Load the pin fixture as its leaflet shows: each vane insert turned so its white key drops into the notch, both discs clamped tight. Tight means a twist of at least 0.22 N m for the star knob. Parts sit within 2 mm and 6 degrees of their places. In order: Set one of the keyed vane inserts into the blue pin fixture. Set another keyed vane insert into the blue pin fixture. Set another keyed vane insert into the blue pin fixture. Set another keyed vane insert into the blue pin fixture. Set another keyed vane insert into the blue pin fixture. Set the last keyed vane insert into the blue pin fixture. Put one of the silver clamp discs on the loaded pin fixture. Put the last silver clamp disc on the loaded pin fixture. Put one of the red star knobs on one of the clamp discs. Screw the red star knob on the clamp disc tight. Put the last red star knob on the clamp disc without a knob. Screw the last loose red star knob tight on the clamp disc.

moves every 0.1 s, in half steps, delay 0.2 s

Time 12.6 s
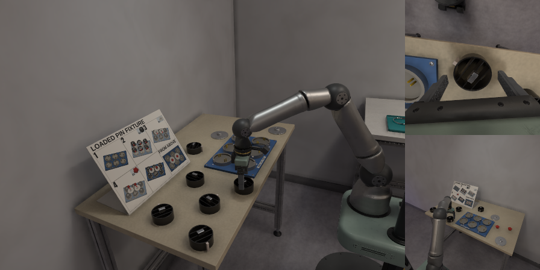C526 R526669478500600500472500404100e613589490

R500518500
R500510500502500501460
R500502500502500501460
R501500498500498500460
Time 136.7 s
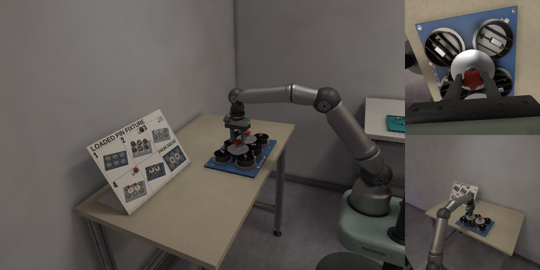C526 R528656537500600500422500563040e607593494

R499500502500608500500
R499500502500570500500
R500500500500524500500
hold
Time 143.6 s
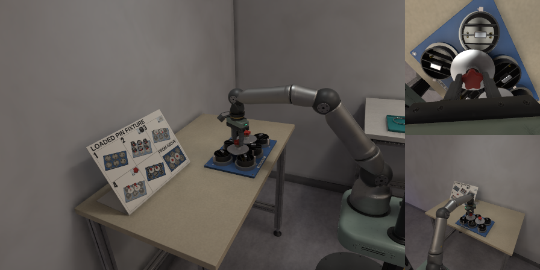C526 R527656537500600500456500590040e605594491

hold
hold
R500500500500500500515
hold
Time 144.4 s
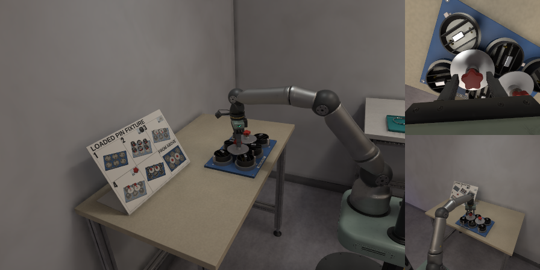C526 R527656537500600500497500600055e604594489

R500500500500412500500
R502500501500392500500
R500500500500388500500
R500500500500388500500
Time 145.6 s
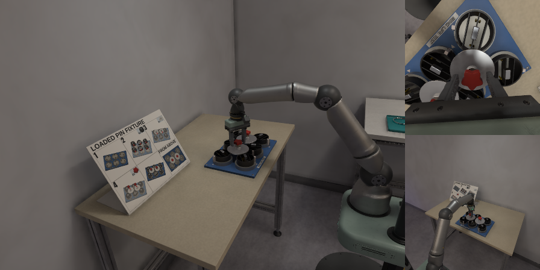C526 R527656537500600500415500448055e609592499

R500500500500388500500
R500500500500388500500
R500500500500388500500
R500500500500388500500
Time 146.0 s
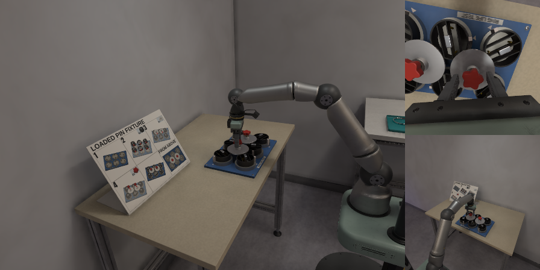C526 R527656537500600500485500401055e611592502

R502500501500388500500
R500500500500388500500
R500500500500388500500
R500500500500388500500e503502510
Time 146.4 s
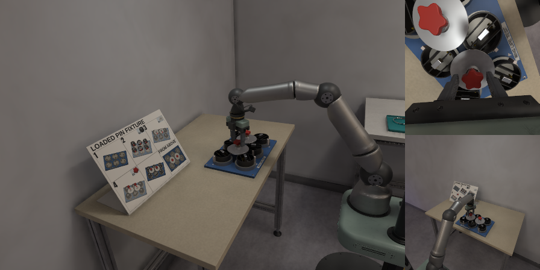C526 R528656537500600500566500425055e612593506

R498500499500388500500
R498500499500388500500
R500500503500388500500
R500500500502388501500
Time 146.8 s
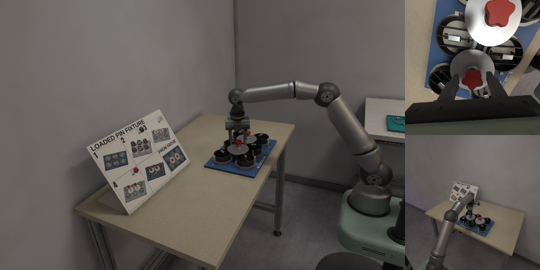C526 R527656537500600500600500502055e613593509

R500500500500394500500
R500500500500432500500
R500502500500476500460
R501500498500496500460
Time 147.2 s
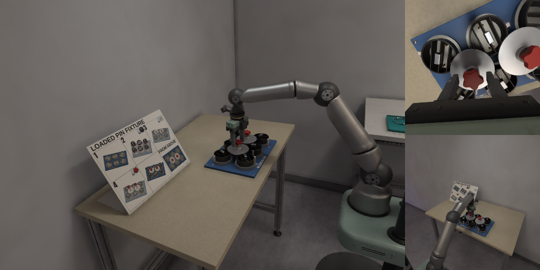C526 R528656537500600500564500577055e614594513

R500500500500500500460
R500500500500502500490
R500500500500506500490
R500500500500544500490
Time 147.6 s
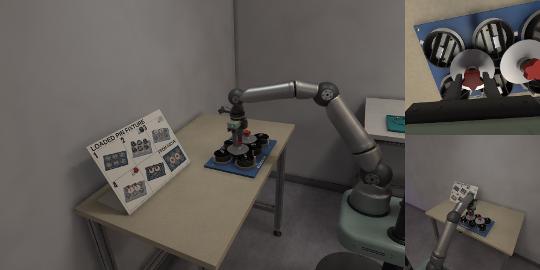C526 R528656537500600500555500583040e615594514

R500500500500588500500
R500500500500608500500
R500500500500612500500
R500500500500612500500
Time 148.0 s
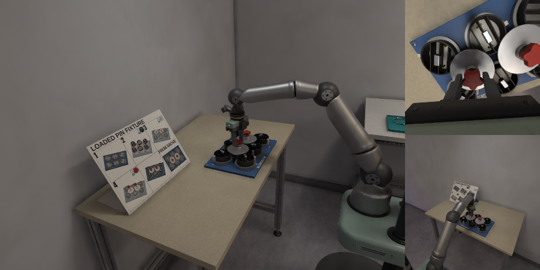C526 R528656537500600500581500559040e614594512

R500500500500612500500
R500500500500612500500
R500500500500612500500
R499500502500612500500
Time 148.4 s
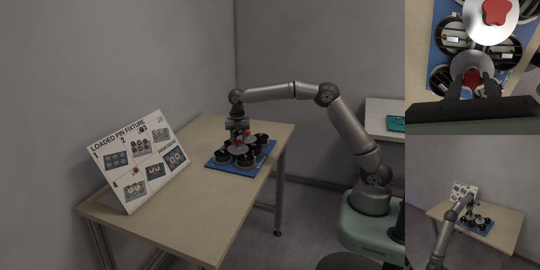C526 R528656537500600500597500477040e613593508

R499500502500612500500
R497500500500612500500
R497500500500612500500
R497500500500612500500
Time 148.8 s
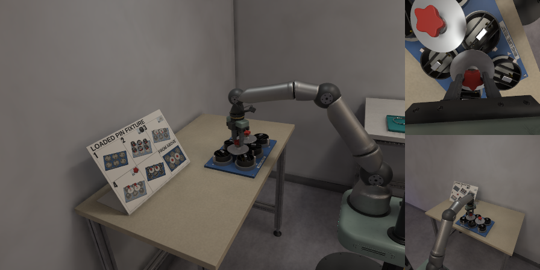C526 R528656537500600500545500411040e612593504

R499500502500612500500
R499500502500612500500
R499500502500612500500
R499500502500614500500
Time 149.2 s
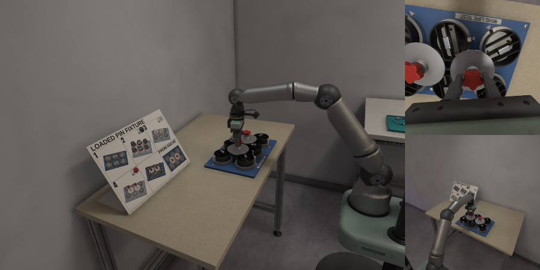C526 R528656537500600500461500408040e610592501

R499500502500614500500
R499500502500612500500
R499500502500612500500
R499500502500612500500
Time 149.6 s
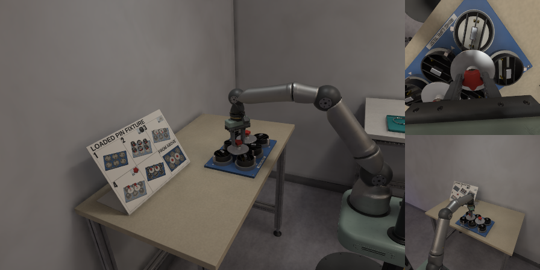C526 R528656537500600500404500471040e608593497

R499500502500612500500
R499500502500612500500
R499500502500612500500
R499500502500612500500
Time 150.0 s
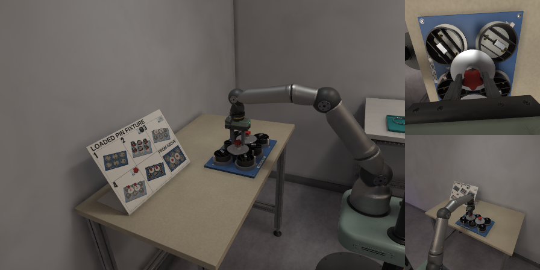C526 R528656537500600500416500554040e607593493

R499500502500608500500
R499500502500568500500
R499500502500524500500
hold
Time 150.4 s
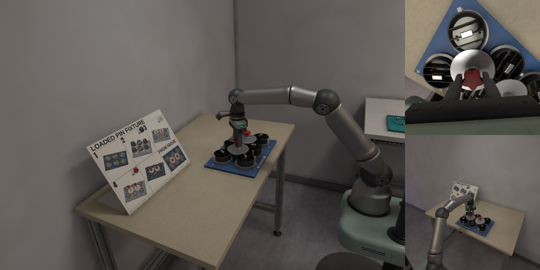C526 R528656537500600500486500599040e604594490

hold
R499500502500498500515
hold
hold
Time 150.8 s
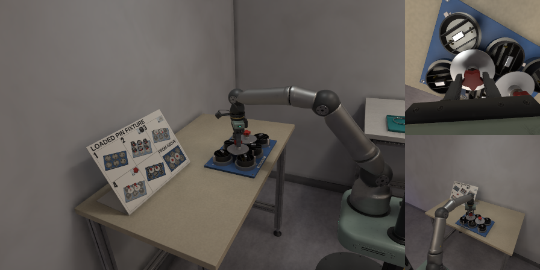C526 R528656537500600500497500600040e604594489

hold
R501500498500494500500
R500500500500460500500
R500500500500418500500
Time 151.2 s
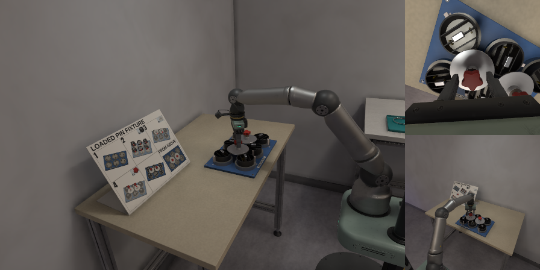C526 R527656538500600500496500600055e604595489

R500500500500400500500
R500500500500396500500
R499500502500394500500
R500500500500396500500
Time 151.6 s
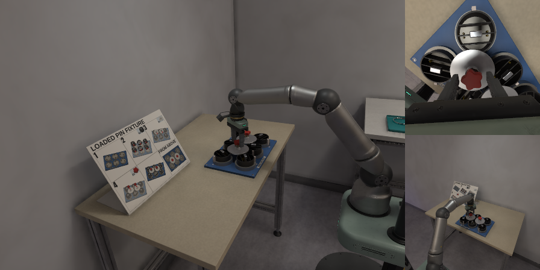C526 R527656537500600500447500585055e605594492

R500500500500396500500
R500500500500396500500
R500500500500396500500
R500500500500396500500
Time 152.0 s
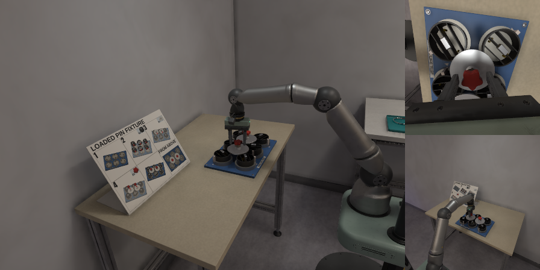C526 R527656537500600500402500520055e607593495

R500500500500394500500
R500500500500394500500
R500500500500396500500
R499500502500396500500
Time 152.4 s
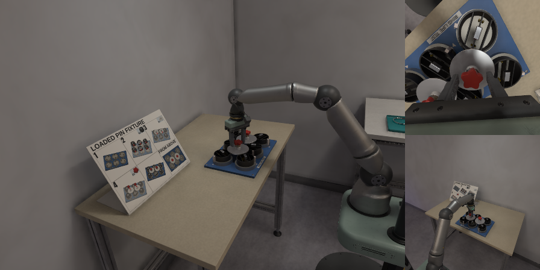C526 R527657537500600500418500442055e609593499

R500500500500396500500
R500500500501396498500
R500500500500396500500
R500500500500396500500
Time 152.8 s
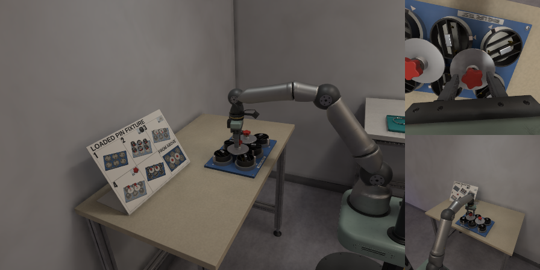C526 R527657538500600500486500401055e611593503

R502500501502396501500
R500500500500400500500
R500500500500436500500
R498500499500478500460
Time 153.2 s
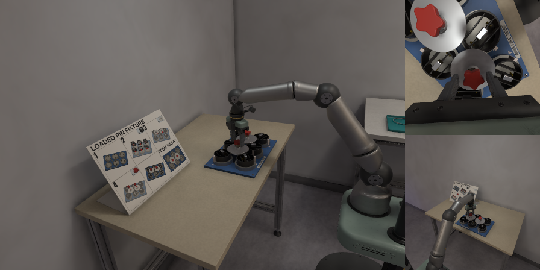C526 R527657537500600500562500421055e612593506

R500500500500496500460
R500502500500500500460
R499502502500502500490
R499502502500506500490
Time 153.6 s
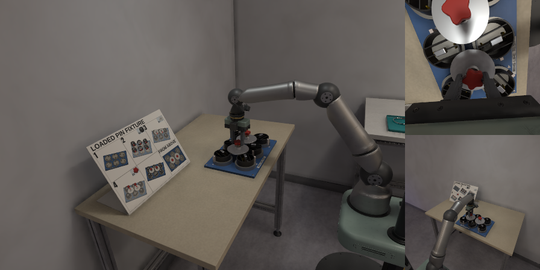C526 R527656537500600500582500443039e612593507

R499502502500542500490
R500502503500584500500
R500502503500604500500
R500502503500610500500
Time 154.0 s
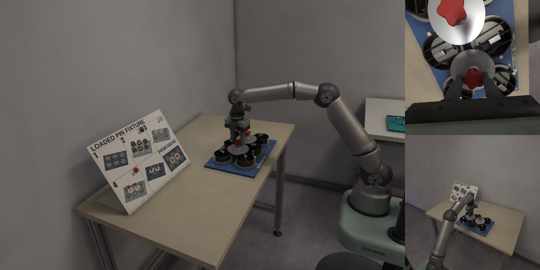C526 R527656537500600500573500432039e612593507

R502502501500610500500
R502502501500608500500
R500502500500608500500
R500502500500608500500
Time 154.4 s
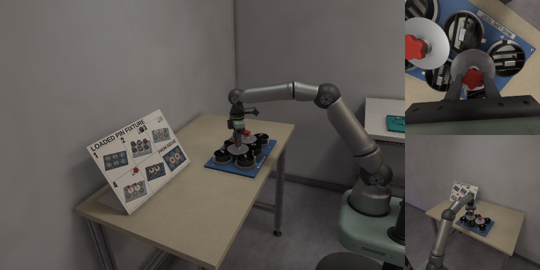C526 R528656538500600500500500400039e611593503

R500502500500608500500
R500502500500608500500e491500476
R500502500500608500500
R500502500500608500500
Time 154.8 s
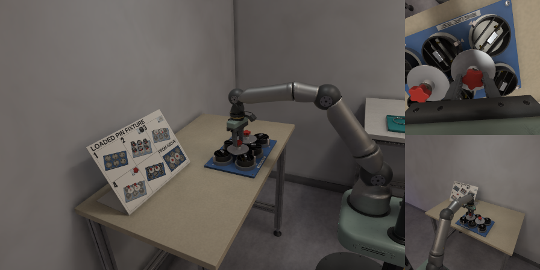C526 R528656538500600500426500433039e610593500

R498502499500608500500
R498502499500606500500
R498502499500590500500
R498502499500574500500
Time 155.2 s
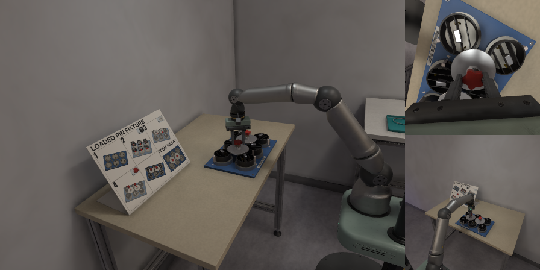C526 R528656537500600500400500510039e608593495

R498502499500568500500
R498502499500566500500
R497502500500566500500
R497502500500566500500
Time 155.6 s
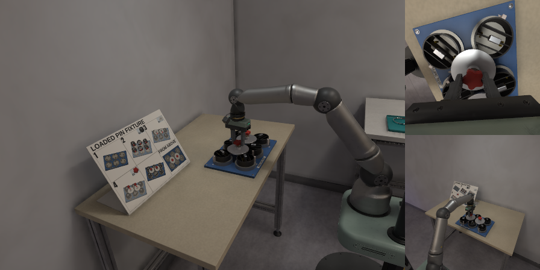C526 R528657537500600500424500565039e606593492

R497502500500566500500
R497502500500564500500
R497502500500542500500
hold
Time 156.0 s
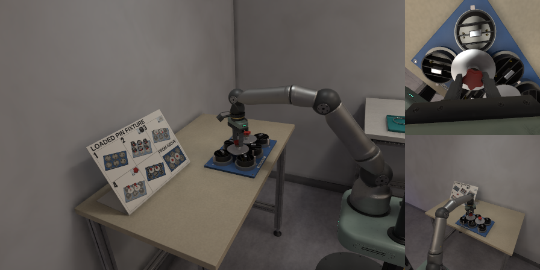C526 R528657537500600500464500593039e605594490

R502500501500506500500
hold
R502500501500504500516
hold
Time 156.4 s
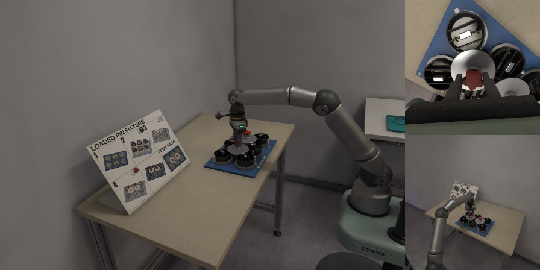C526 R527657537500600500481500598039e604594489

R500500500500502500500
hold
hold
R500496500
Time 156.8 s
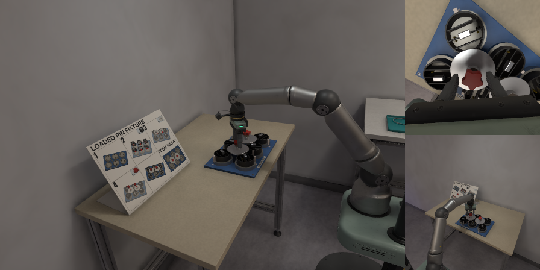C526 R528657537500600500482500598055e604594489

R500488500
R500468500
R501446498500500500540
R506424499500500500540
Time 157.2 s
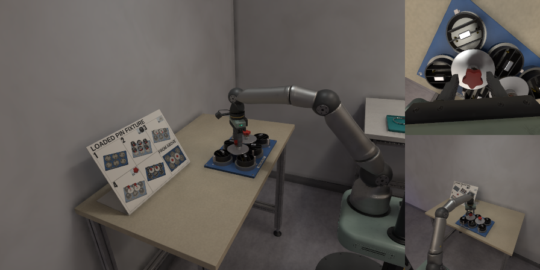C526 R528654537500600500482500598055e604594489

R512408497500500500540
R530410487500500500512
R548424479
R559448474
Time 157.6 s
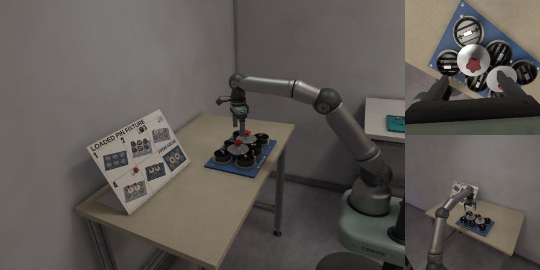C526 R530637536500600500482500598100e606593491

R559472474
R542488481
R522498491
R507502498
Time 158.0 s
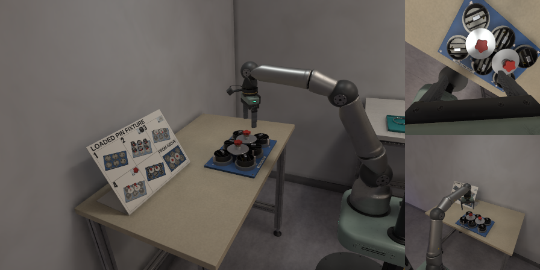C526 R542627531499600500482500598100e618586487

hold
hold
hold
hold
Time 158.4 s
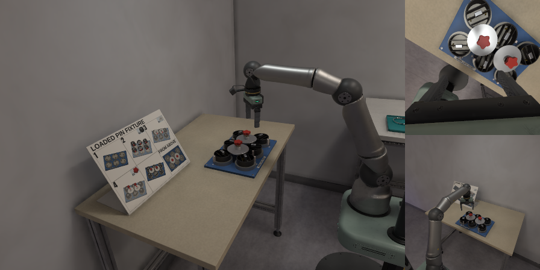C526 R544627530500600500482500598100e621584486

hold
hold
hold
hold
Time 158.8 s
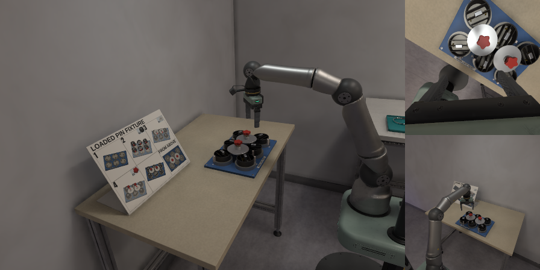C526 R544627530500600500482500598100e621584486

hold
hold
hold
hold
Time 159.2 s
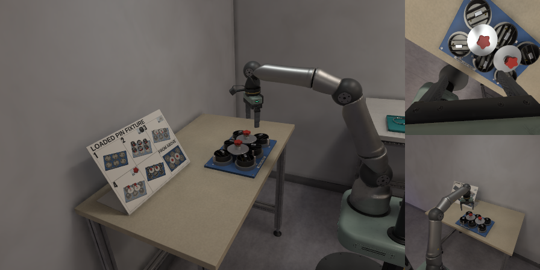C526 R544627530500600500482500598100e621584486

done
